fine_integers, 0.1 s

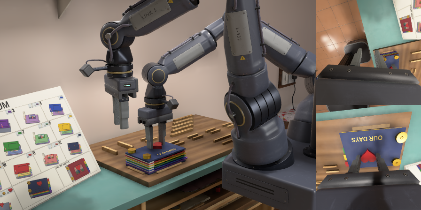R 418 205 81, 0 0 -100, -1 100 0, 41. L 305 430 220, 1 0 -100, 95 -32 1, 34. Base. Camera -524 1078 519, 71 -67 -24, -69 -73 -2
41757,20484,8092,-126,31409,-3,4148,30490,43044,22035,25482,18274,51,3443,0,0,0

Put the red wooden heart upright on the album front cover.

41713,20449,7864,-125,31408,4,3155,30501,43060,22025,25482,18275,50,3443,7,-2,-2
